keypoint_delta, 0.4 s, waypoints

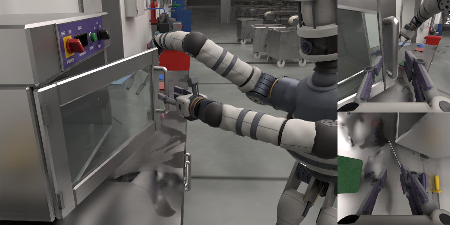R -150 341 1220, -46 75 -47, -85 -53 0, 31. L -2 298 965, -53 1 85, 85 -1 53, 50. Camera 465, -1 35 94, 100 2 0

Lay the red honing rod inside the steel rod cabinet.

R498502502497498498497498502 L492500530450499470521498509
